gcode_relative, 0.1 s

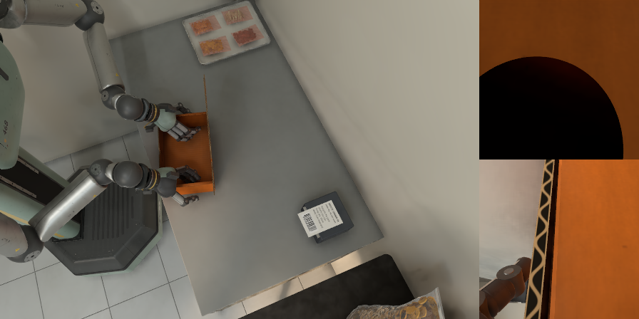R 507 -118 799, 68 -2 -74, -7 99 -9, 45, tips 0 -33 145, 23 30 147, 0 30 147, -23 29 146. L 516 118 796, 70 6 -71, -8 100 0, 48, tips 0 35 145, 23 -38 146, 0 -30 147, -23 -30 147. Base. Camera 617 -489 1929, 4 37 -93, 99 -11 0

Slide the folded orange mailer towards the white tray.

T1 G91 G1 X-1.2 Y-1.8 Z20.0 A1.1 B-2.9 C-1.3 S44.6
T2 G91 G1 X-1.5 Y4.5 Z17.6 A0.1 B-2.2 C-1.2 S45.1
T2 M100 (index) 0.0 4.4 0.3
